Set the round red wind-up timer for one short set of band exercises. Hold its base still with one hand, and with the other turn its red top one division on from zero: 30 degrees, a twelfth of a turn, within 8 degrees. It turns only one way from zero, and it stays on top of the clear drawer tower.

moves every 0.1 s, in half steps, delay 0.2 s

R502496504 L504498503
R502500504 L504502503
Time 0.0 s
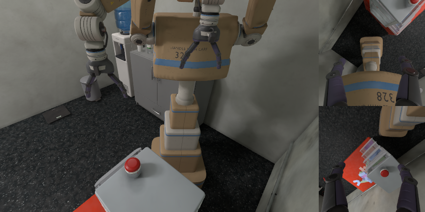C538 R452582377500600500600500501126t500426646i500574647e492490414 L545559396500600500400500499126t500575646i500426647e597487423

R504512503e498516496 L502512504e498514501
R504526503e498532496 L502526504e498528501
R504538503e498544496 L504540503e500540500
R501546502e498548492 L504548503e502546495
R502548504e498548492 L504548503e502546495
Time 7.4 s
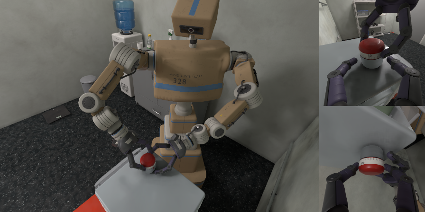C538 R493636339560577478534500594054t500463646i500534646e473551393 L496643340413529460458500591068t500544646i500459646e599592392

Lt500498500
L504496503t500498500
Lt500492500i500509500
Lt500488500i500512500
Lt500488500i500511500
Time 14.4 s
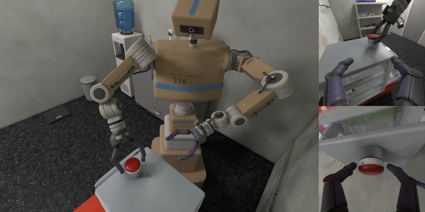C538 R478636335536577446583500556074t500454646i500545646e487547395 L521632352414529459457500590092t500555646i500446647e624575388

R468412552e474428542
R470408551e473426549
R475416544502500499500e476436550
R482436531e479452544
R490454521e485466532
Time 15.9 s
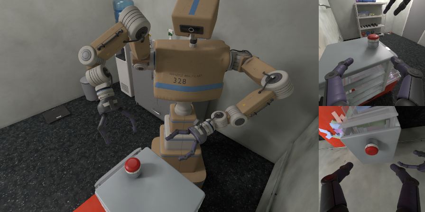C538 R468609350535577447583500555092t500445646i500554647e481525411 L521632352413529459457500590092t500555646i500446647e624575388

hold
hold
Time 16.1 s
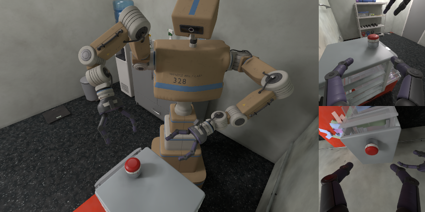C538 R468609350535577447583500555092t500445646i500554647e481525411 L521632352414529459457500590092t500555646i500446647e624575388

hold
hold
hold
hold
hold
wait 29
done
